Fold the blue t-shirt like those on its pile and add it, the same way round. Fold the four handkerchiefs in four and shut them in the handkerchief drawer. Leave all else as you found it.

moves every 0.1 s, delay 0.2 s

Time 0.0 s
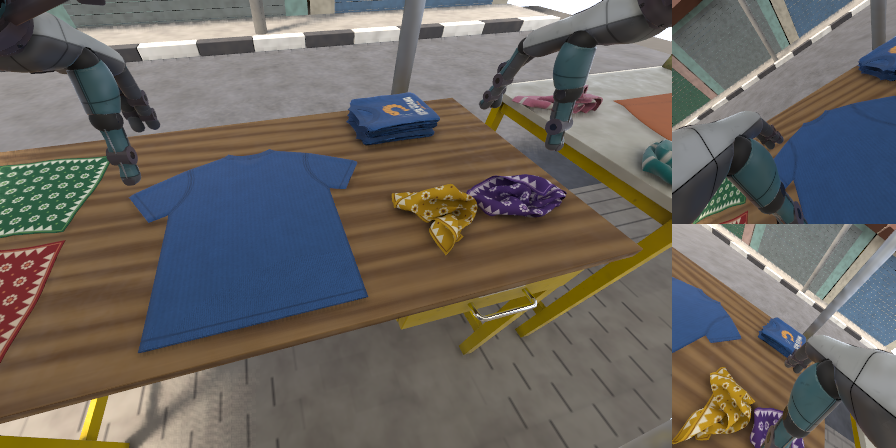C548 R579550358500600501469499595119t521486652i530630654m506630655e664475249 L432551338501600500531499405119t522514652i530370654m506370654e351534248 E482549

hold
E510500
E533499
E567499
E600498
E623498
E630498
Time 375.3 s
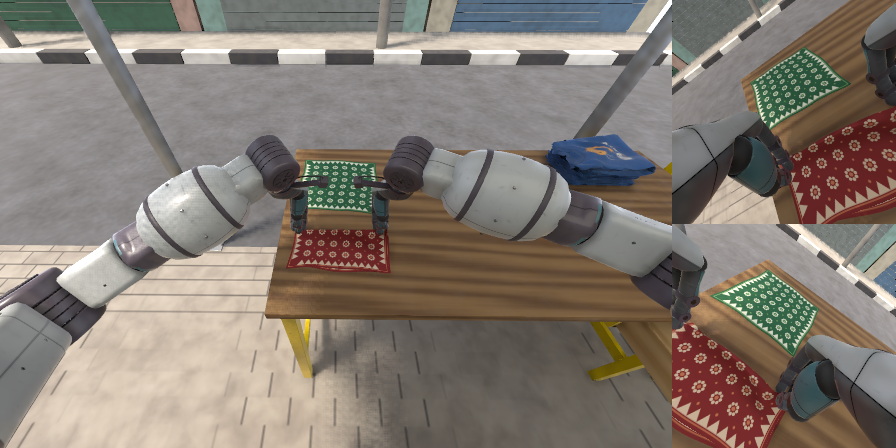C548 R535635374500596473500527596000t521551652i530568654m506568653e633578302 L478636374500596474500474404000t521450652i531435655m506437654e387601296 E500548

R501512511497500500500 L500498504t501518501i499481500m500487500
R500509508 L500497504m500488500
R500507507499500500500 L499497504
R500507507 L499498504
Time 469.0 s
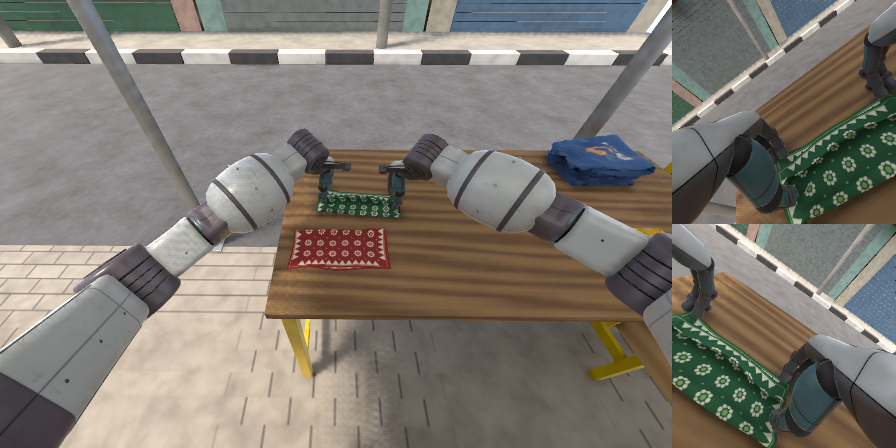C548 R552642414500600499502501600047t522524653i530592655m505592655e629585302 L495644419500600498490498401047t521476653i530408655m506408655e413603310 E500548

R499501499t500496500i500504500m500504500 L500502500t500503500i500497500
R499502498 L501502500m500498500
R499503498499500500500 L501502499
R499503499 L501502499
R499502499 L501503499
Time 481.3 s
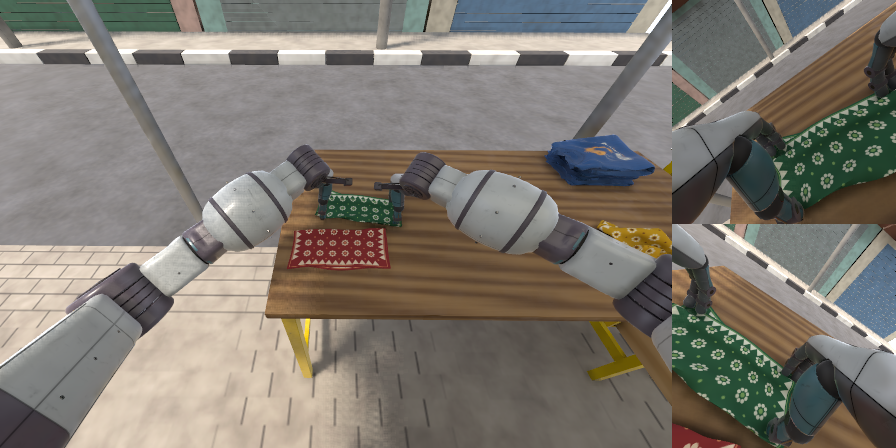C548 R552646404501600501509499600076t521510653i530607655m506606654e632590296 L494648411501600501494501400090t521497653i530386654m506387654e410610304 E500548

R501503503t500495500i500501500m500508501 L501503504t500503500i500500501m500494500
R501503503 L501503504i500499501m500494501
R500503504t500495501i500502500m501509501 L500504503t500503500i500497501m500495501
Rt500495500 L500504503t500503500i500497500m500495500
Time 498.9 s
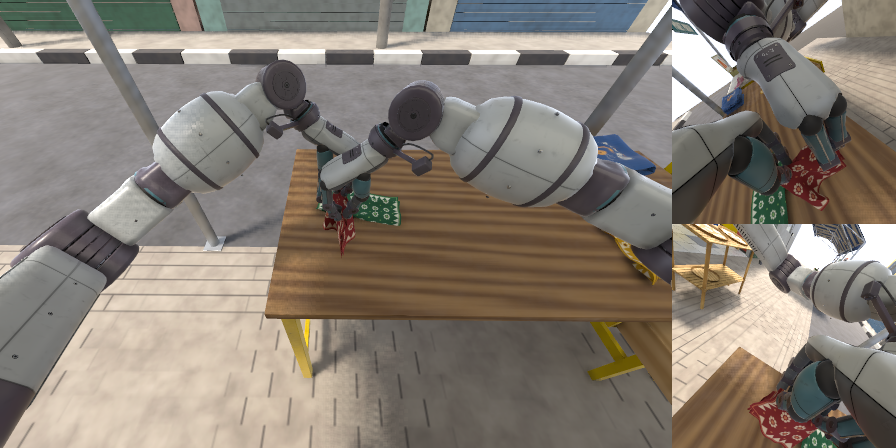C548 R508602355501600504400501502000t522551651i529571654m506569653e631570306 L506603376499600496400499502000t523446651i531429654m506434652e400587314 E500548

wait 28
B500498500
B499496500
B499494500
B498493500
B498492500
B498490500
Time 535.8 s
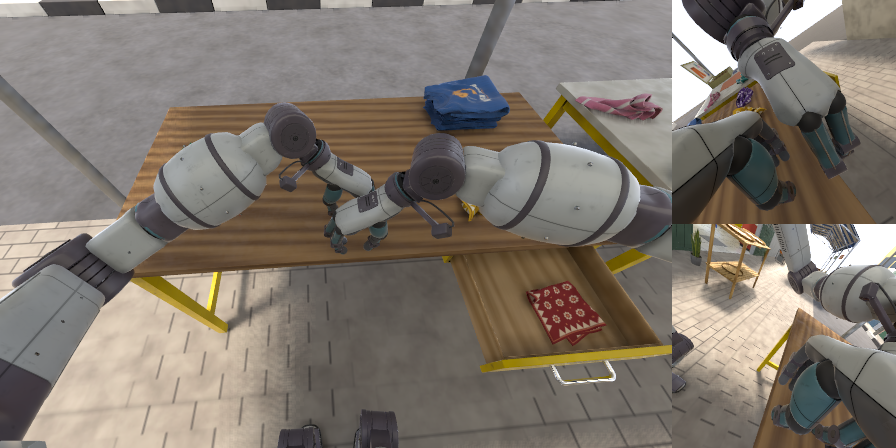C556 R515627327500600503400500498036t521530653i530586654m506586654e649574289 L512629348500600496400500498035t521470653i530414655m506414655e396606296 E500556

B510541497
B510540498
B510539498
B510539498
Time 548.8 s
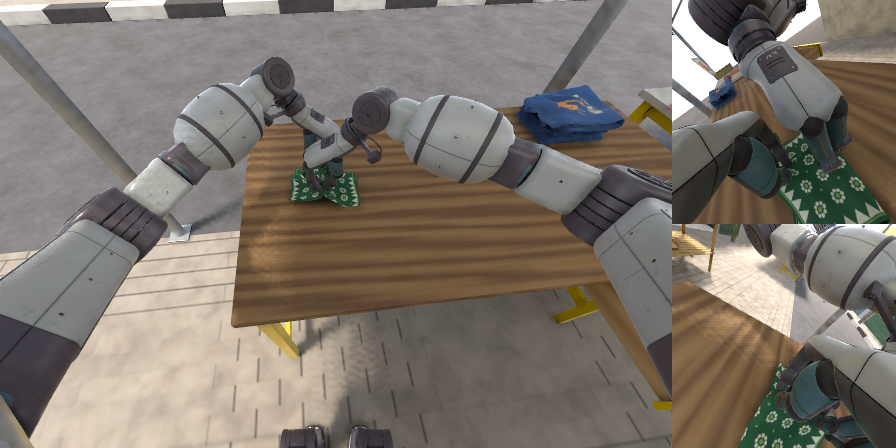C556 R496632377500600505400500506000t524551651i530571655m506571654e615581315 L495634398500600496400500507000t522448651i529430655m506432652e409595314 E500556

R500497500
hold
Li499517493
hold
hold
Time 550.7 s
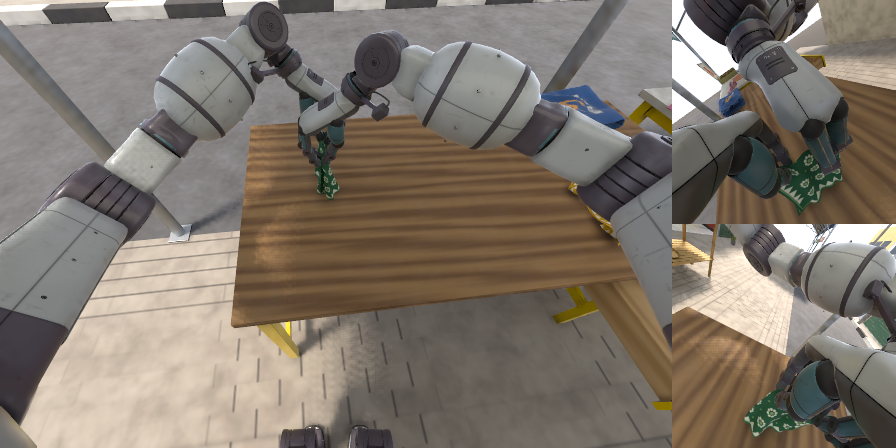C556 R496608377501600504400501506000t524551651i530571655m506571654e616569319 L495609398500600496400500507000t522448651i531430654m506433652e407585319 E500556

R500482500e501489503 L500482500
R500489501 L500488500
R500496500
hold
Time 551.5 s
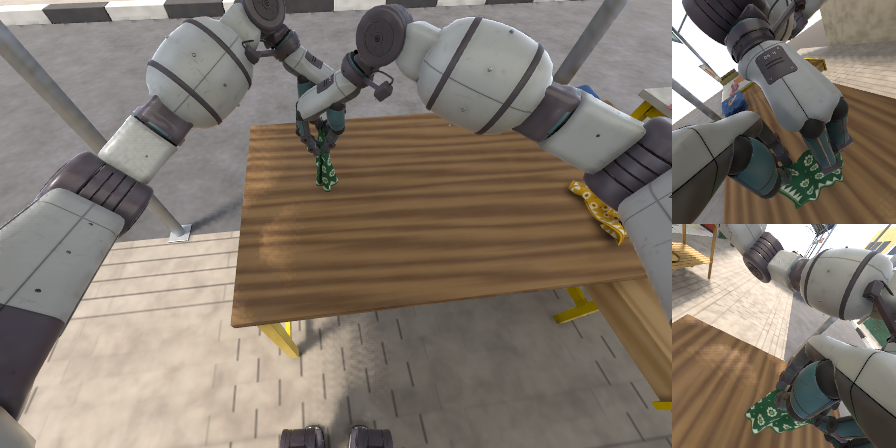C556 R496600377501600504400501506000t524551651i530571655m506571654e616565320 L495601398500600495400500507000t522448651i531430654m506433652e407582321 E500556

L500500500500500500500
hold
hold
hold
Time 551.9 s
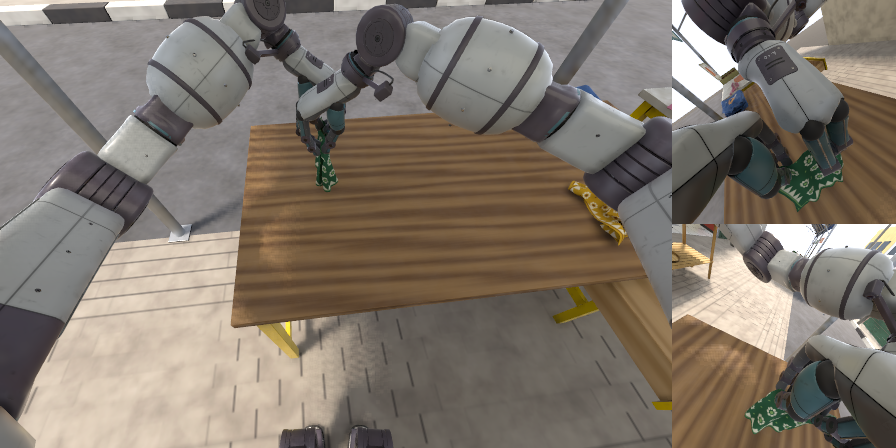C556 R496600377501600504400501506000t524551651i530571655m506571654e616565320 L495601398499600495400500506000t522448651i531430654m506433652e407582321 E500556

hold
hold
hold
hold
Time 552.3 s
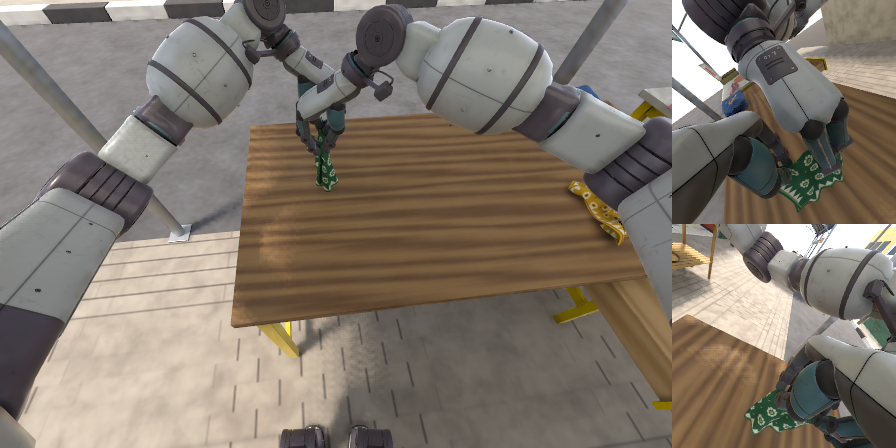C556 R496600377501600504400501506000t524551651i530571655m506571654e616565320 L495601398499600495400500506000t522448651i531430654m506433652e407582321 E500556

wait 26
B499498500
B499496500
B498494501
B498492501
B497490501
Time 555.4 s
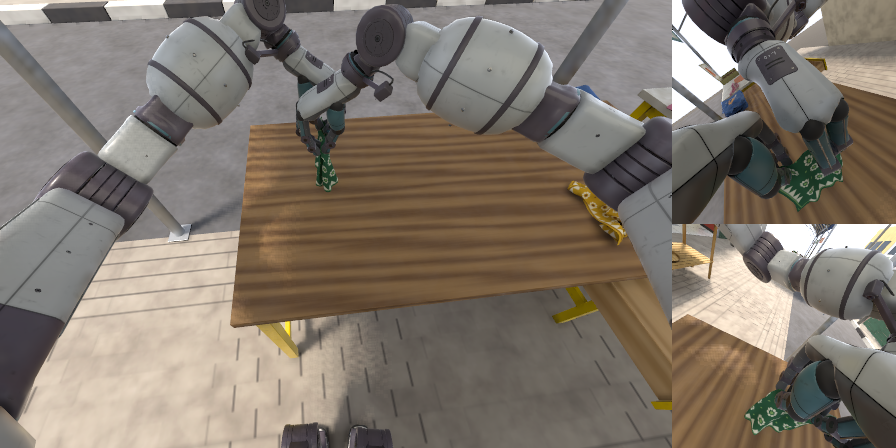C556 R496600377501600504400501506000t524551651i530571655m506571654e616565320 L496602398500600495400500506000t522448651i531430654m506433652e408582321 E500556

B497489501
B496487501
B496486501
B495484501
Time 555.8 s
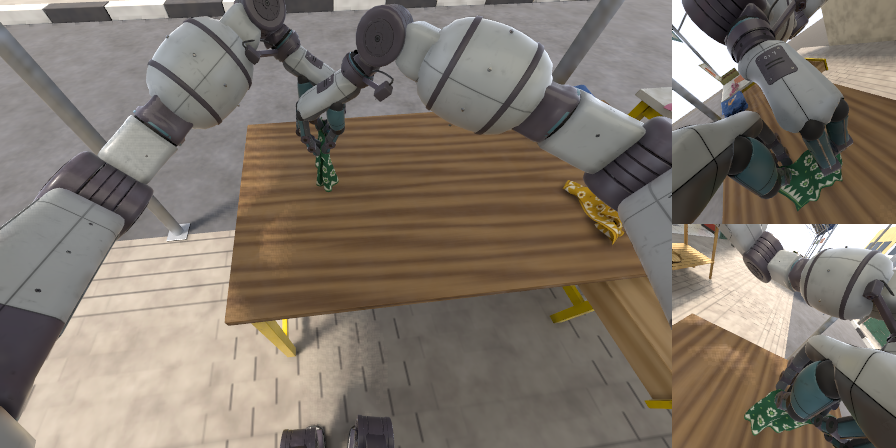C556 R496600377501600504400501506000t524551651i530571655m506571654e616565320 L495601398500600495400500506000t522448651i531430654m506433652e407582321 E500556

B495482501
B494481501
B494479501
B493478502
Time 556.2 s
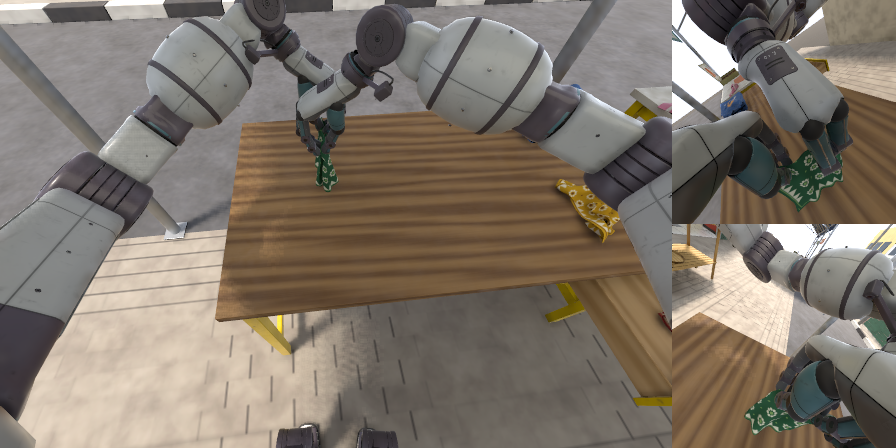C556 R496600377501600504400501506000t524551651i530571655m506571654e616565320 L495601398500600495400500506000t522448651i531430654m506433652e408582321 E500556

B493476502
B492475502
B492473502
B492472502
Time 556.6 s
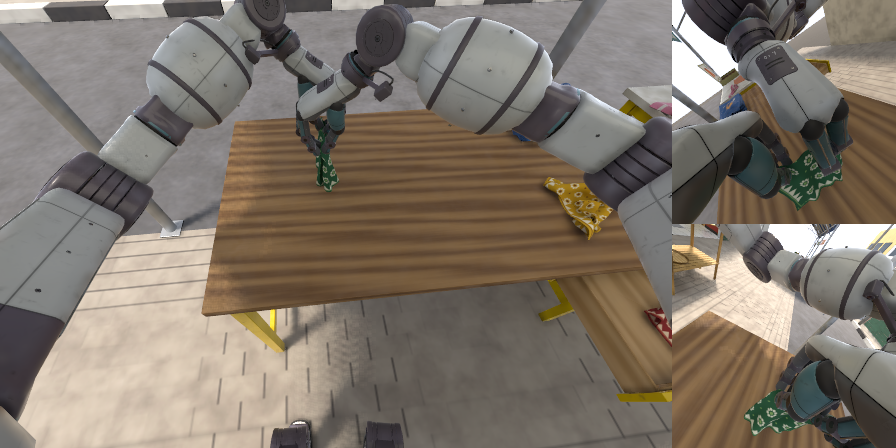C556 R496600377501600504400501506000t524551651i530571655m506571654e616565320 L495601398500600495400500506000t522448651i531430654m506433652e407582321 E500556

B492471502
B491470502
B490468503
B490467503
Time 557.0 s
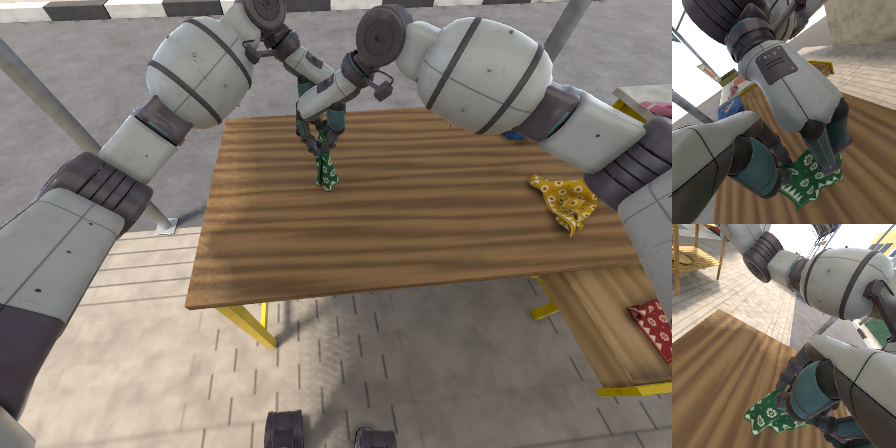C556 R496600377501600504400501506000t524551651i530571655m506571654e616565320 L495601398500600495400500506000t522448651i531430654m506433652e407582321 E500556

B490466502
B490465502
B489464503
B489463503
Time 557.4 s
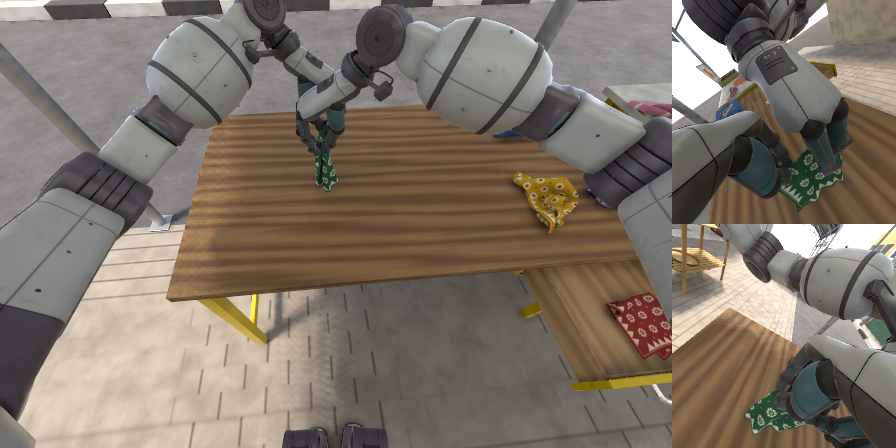C556 R496600377501600504400501506000t524551651i530571655m506571654e616565320 L495601398500600495400500506000t522448651i531430654m506433652e407582321 E500556

B489462503
B489461503
B488461503
B488460503
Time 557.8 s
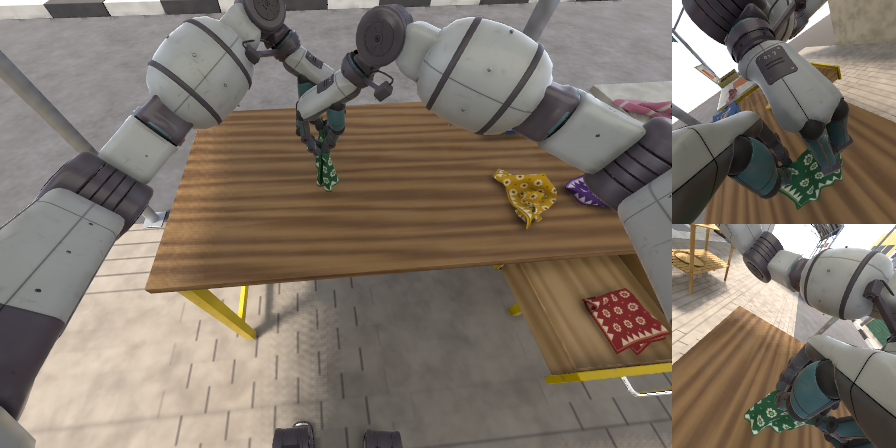C556 R496600377501600504400501506000t524551651i530571655m506571654e616565320 L495601398500600495400500506000t522448651i531430654m506433652e407582321 E500556

B488460503
B488459503
B488458503
B487458503
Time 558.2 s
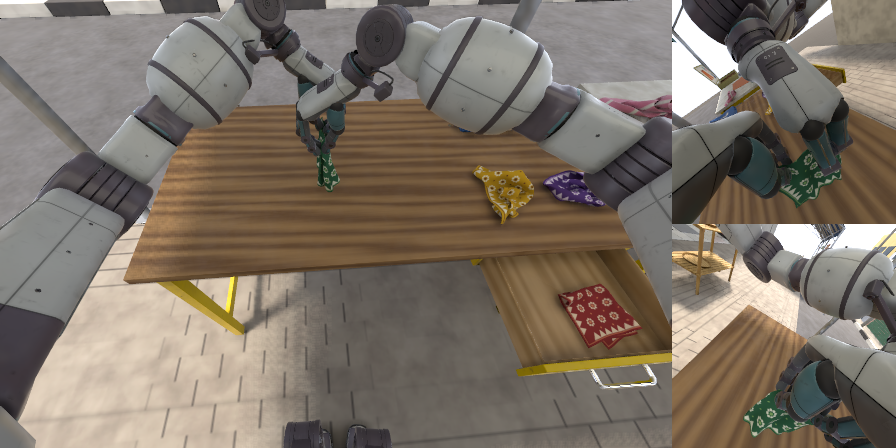C556 R496600377501600504400501506000t524551651i530571655m506571654e616565320 L495601398500600495400500506000t522448651i531430654m506433652e407582321 E500556

B487458503
B487457503
B488457503
B488457503
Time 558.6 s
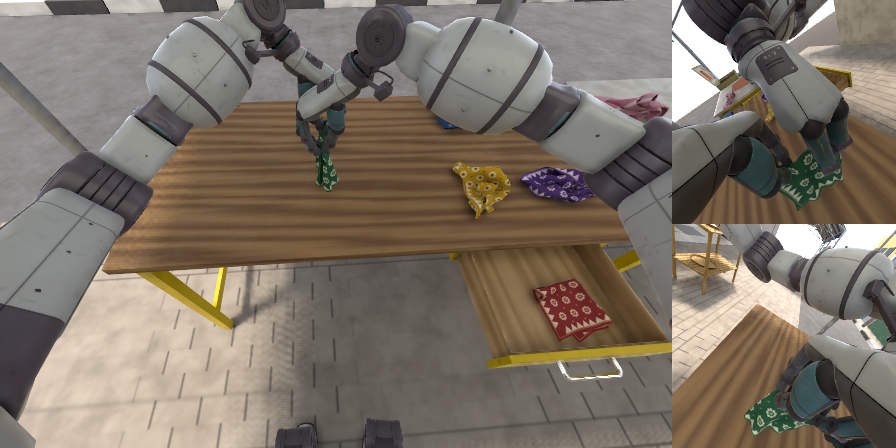C556 R496600377501600504400501506000t524551651i530571655m506571654e616565320 L495602398499600495400500506000t522448651i531430654m506433652e407582321 E500556

B487457503
B487457503
B487457503
B487458503
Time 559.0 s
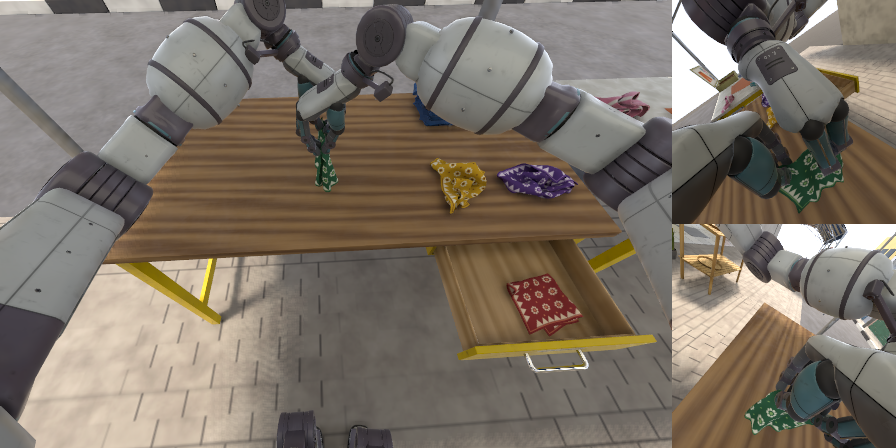C556 R496600377501600504400501506000t524551651i530571655m506571654e616565320 L495602398499600495400500506000t522448651i531430654m506433652e407582321 E500556

B487458503
B488458503
B488458504
B488459504
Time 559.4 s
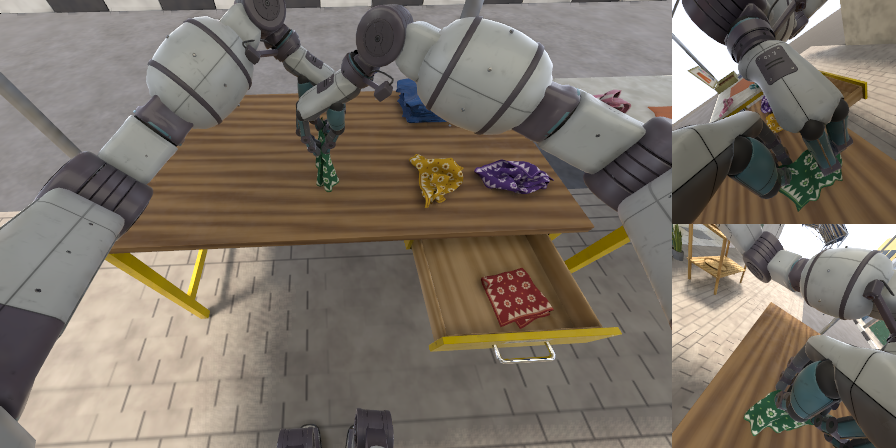C556 R496600377501600504400501506000t524551651i530571655m506571654e616565320 L495601398499600495400500506000t522448651i531430654m506433652e407582321 E500556

B488459503
B488460502
B488460503
B489461503
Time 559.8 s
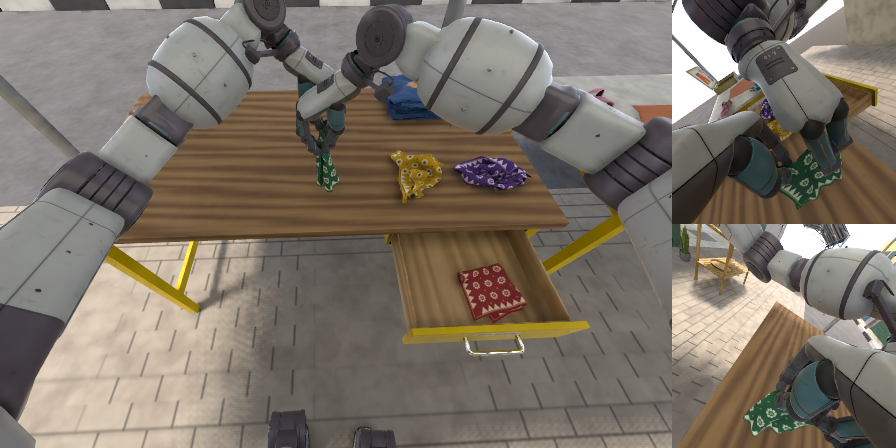C556 R496600377501600504400501506000t524551651i530571655m506571654e616565320 L495601398499600495400500506000t522448651i531430654m506433652e407582321 E500556

B489462503
B489463503
B489464503
B489465502
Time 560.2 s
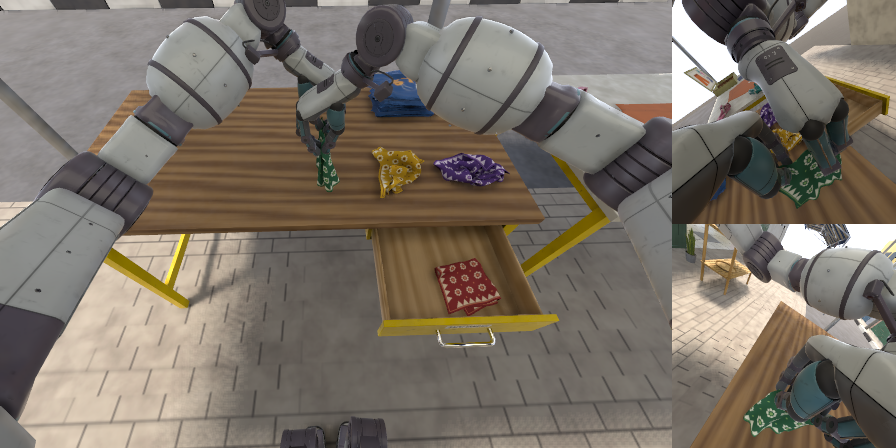C556 R496600377501600504400501506000t524551651i530571655m506571654e616565320 L495601398499600495400500506000t522448651i531430654m506433652e407582321 E500556

B490466502
B490467502
B491468503
B491469502
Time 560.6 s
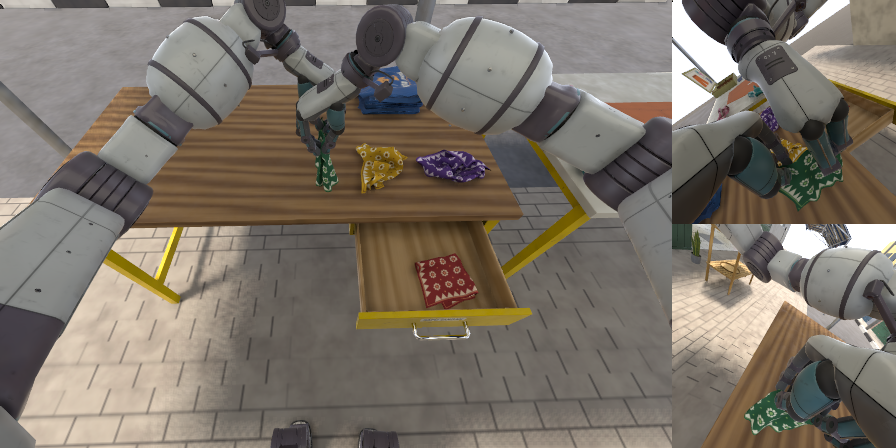C556 R496600377501600504400501506000t524551651i530571655m506571654e616565320 L495601398499600495400500506000t522448651i531430654m506433652e407582321 E500556

B491470502
B491472502
B492473502
B493475502
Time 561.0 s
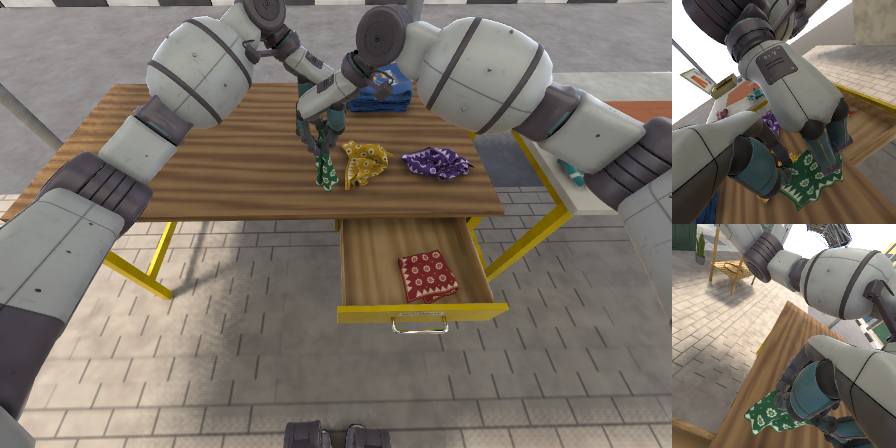C556 R496600377501600504400501506000t524551651i530571655m506571654e616565320 L495601398499600495400500506000t522448651i531430654m506433652e407582321 E500556

B493476502
B493477502
B494479502
B494481501
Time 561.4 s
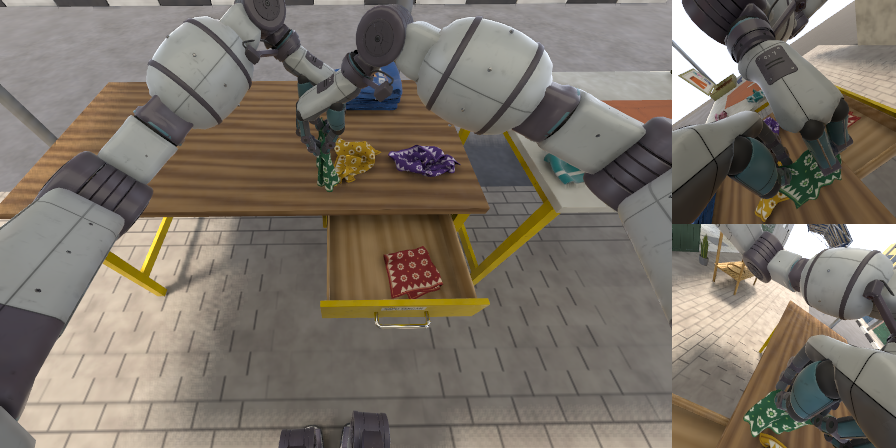C556 R496600377501600504400501506000t524551651i530571655m506571654e616565320 L495601398499600495400500506000t522448651i531430654m506433652e407582321 E500556

B495482501
B495483501
B496485502
B496487501
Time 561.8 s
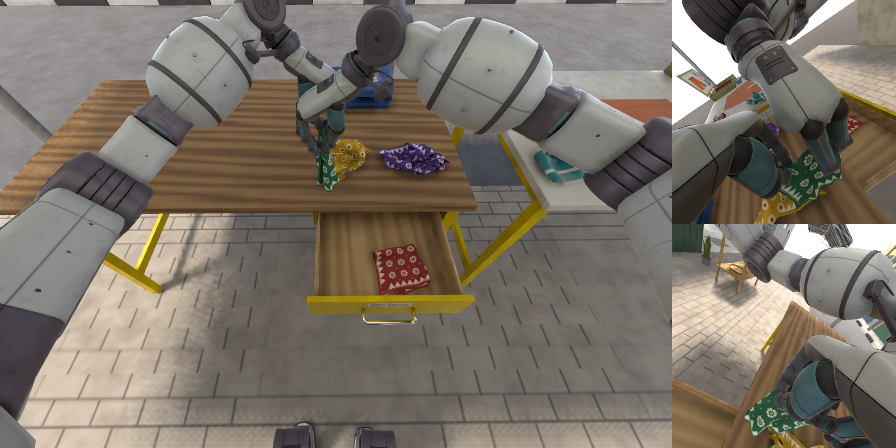C556 R496600377501600504400501506000t524551651i530571655m506571654e616565320 L495601398499600495400500506000t522448651i531430654m506433652e407582321 E500556

B497489501
B497491500
B497492501
B498494500
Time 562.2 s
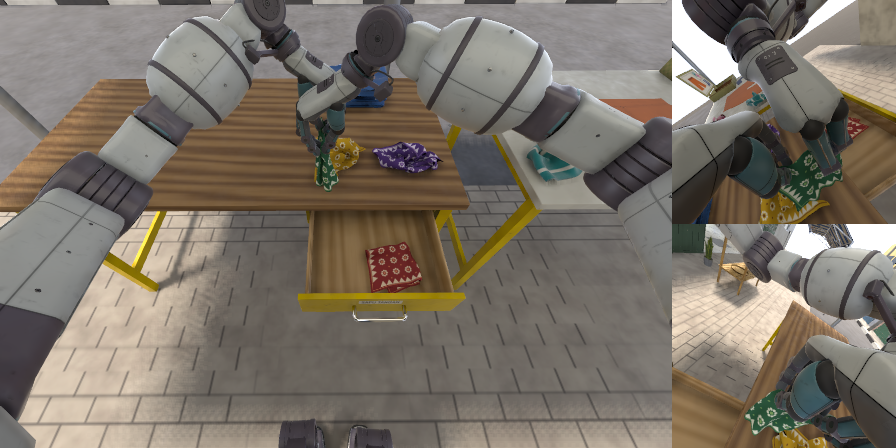C556 R496600377501600504400501506000t524551651i530571655m506571654e616565320 L495601398499600495400500506000t522448651i531430654m506433652e407582321 E500556

B499495500
hold
hold
hold
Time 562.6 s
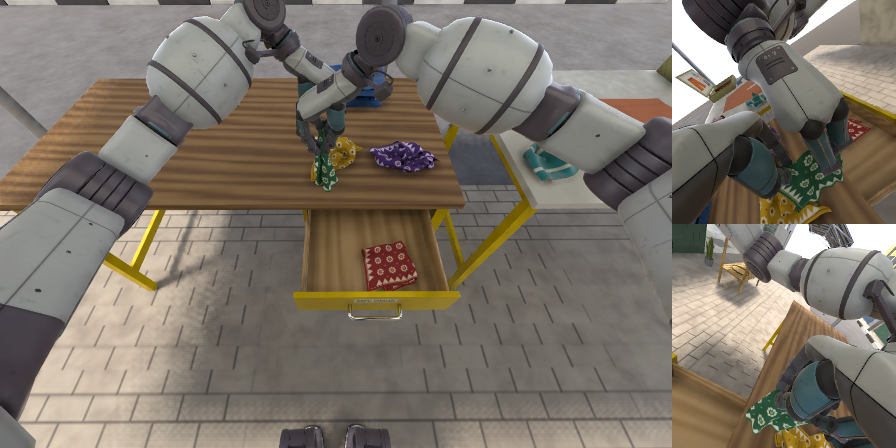C556 R496600377501600504400501506000t524551651i530571655m506571654e616565320 L495601398499600495400500506000t522448651i531430654m506433652e407582321 E500556

hold
hold
hold
hold
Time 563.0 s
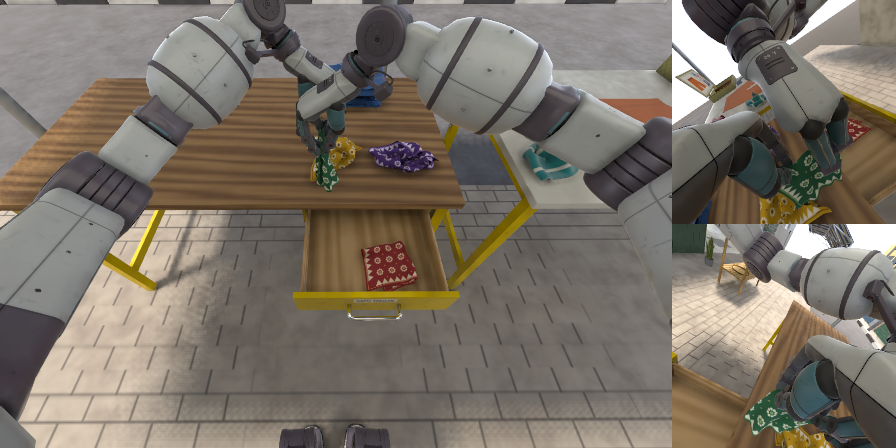C556 R496600377501600504400501506000t524551651i530571655m506571654e616565320 L495601398500600495400500506000t522448651i531430654m506433652e407582321 E500556

hold
hold
hold
hold
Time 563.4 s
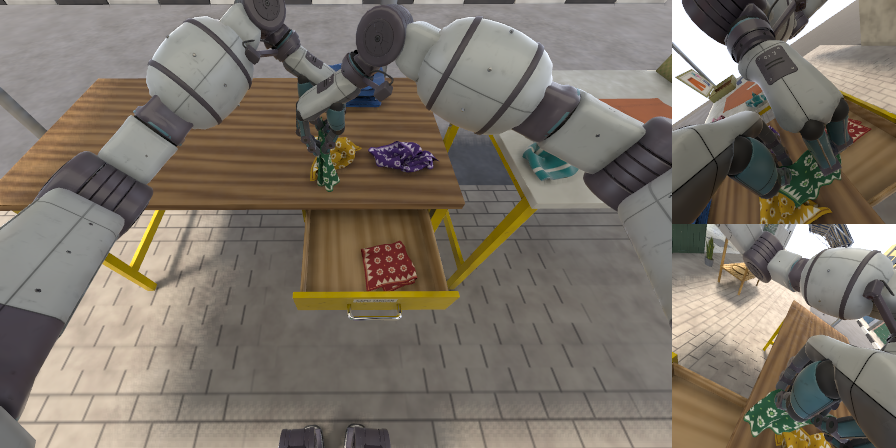C556 R496600377501600504400501506000t524551651i530571655m506571654e616565320 L495601398499600495400500506000t522448651i531430654m506433652e407582321 E500556

hold
hold
hold
hold
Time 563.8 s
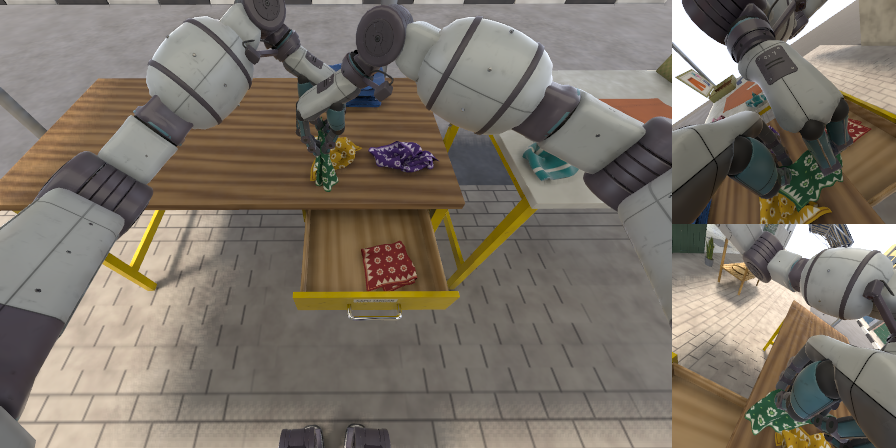C556 R496600377501600504400501506000t524551651i530571655m506571654e616565320 L495601398499600495400500506000t522448651i531430654m506433652e407582321 E500556

hold
hold
hold
hold
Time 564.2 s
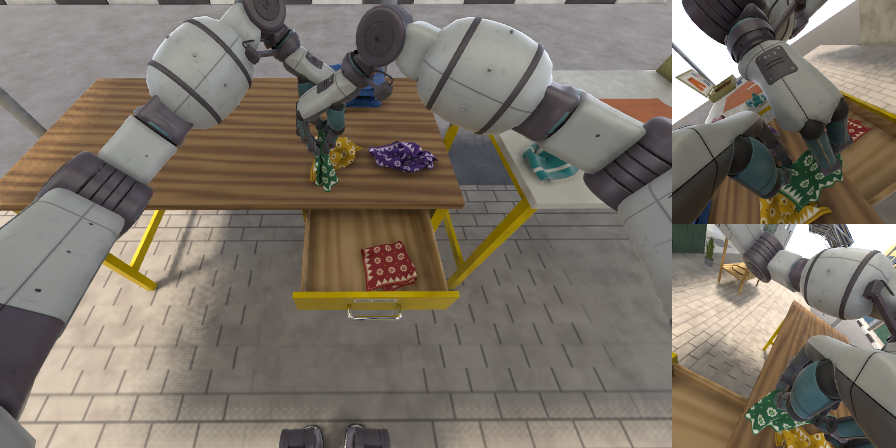C556 R496600377501600504400501506000t524551651i530571655m506571654e616565320 L495601398499600495400500506000t522448651i531430654m506433652e407582321 E500556

hold
hold
hold
hold
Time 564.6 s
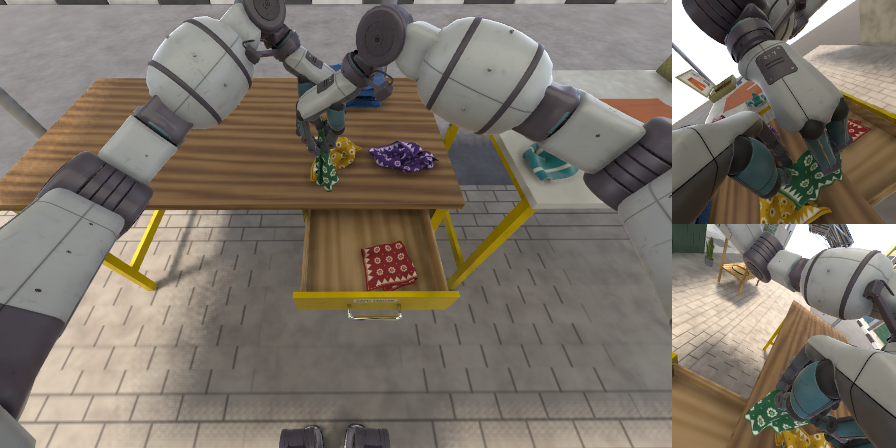C556 R496600377501600504400501506000t524551651i530571655m506571654e616565320 L495601398499600495400500506000t522448651i531430654m506433652e407582321 E500556

R489501483500499500500 L489501483500499500500
R478502466 L479503466501499500500
R470503456500498500500 L472504456501498500500
R470502456500498501500 L472503456
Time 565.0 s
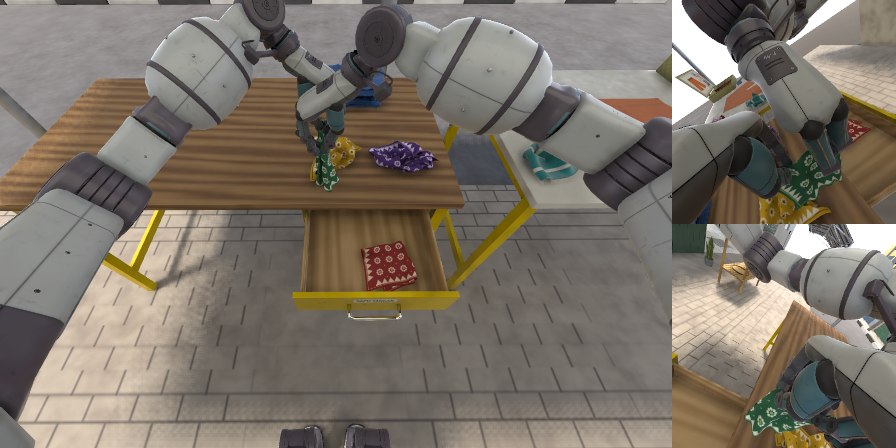C556 R495600375501600504400501506000t524551651i530571655m506571654e615565320 L494602395499600495400500506000t522448651i531430654m506433652e405583319 E500556

R475506461e494505502 L475506460
R480509467 L479510466
R482510469 L481510469499500500500
R480510468 L480510468
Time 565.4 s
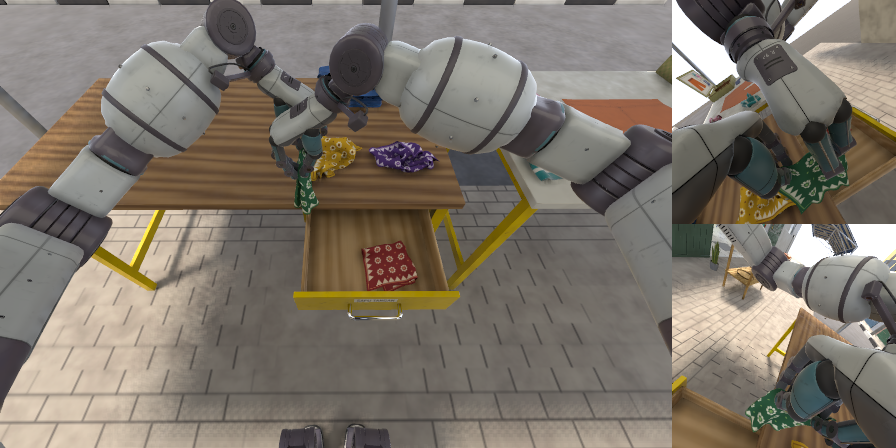C555 R484602358500600504400500504000t524551651i530571655m506571654e614568321 L484603379499600497400500504000t522448651i531430654m506433652e389589307 E500556

R479509468 L480510467e472503472
R480511468 L480512468
R483519471 L482519472
R486528476 L485529475
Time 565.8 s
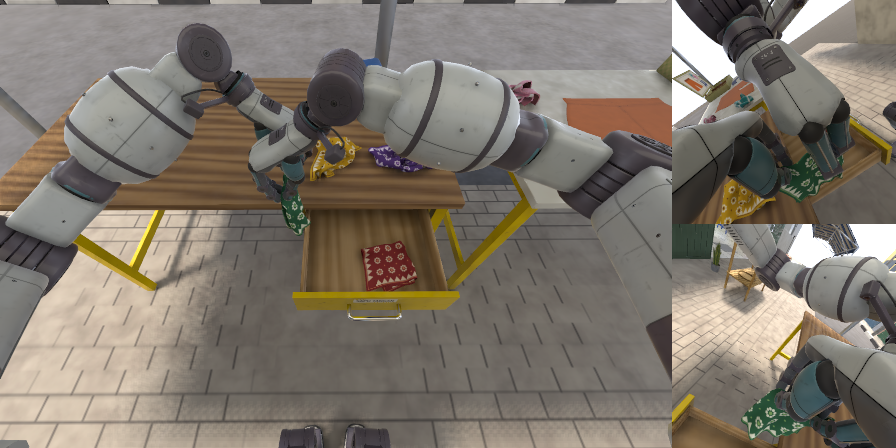C556 R475606344500600504400500504000t524551651i530571655m506571654e610571322 L475608365499600497400500503000t522448651i531430654m506433652e377591295 E500556

R487532478e491518497 L487533478
R488533479 L488533480
R494532486 L494532486
R500533493 L500533493
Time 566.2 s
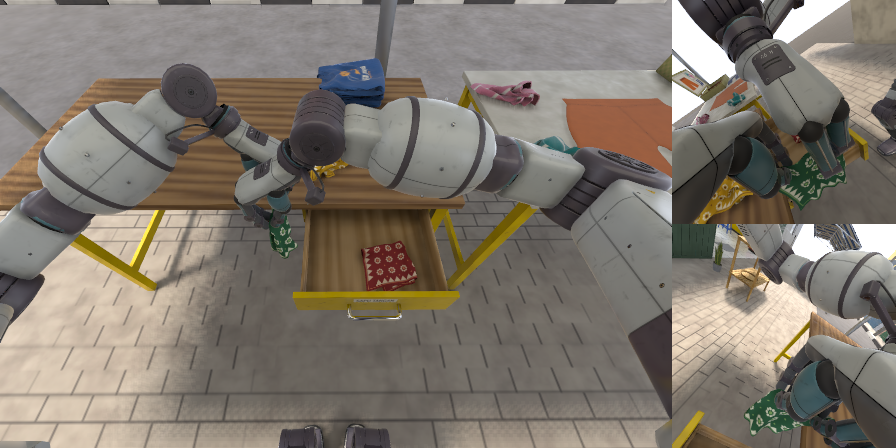C556 R469616334500600503400500504000t524551651i530571655m506571654e605578321 L468618354500600497400500503000t522448651i531430654m506433652e369594283 E500556

R505533499 L505533499
R507533500 L506532500
R511529500 L511528500
R516525499 L516525500
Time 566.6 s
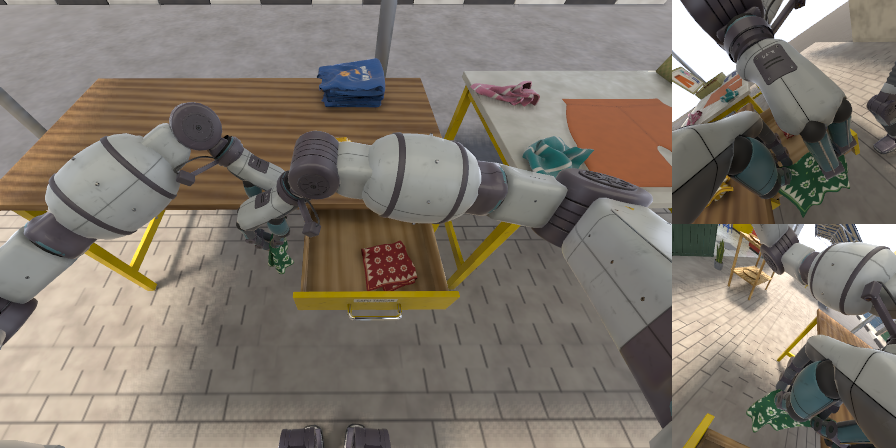C556 R468630330500600503400500504000t524551651i530571655m506571654e605586318 L468632350500600496400500504000t522448651i531430654m506433652e367599277 E500556

R519522499e518503488 L520523500
R521521500 L520521500
R521518500500500501500 L521517500501500501500
R522515500500500502500 L522514500501500502500
